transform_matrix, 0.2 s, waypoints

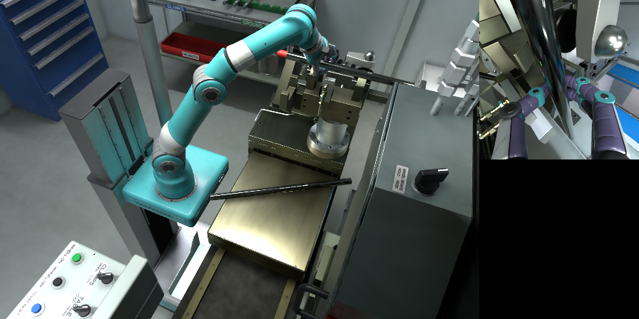R 442 317 376, 29 59 -75, 13 76 64, 14, tips 0 -16 122, 10 11 123, -10 15 123. Camera 565 -558 949, -27 59 -76, 91 41 -1
matrix: -0.947 0.131 0.293 0.442 0.286 0.757 0.587 0.317 -0.145 0.640 -0.755 0.376; gripper: 0.014; thumb: 0.000 -0.016 0.122; index: 0.010 0.011 0.123; middle: -0.010 0.015 0.123

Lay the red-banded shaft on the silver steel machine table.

matrix: -0.947 0.128 0.296 0.438 0.285 0.760 0.584 0.307 -0.150 0.638 -0.756 0.384; gripper: 0.000; thumb: 0.000 0.015 0.104; index: 0.010 -0.010 0.111; middle: -0.010 -0.009 0.111
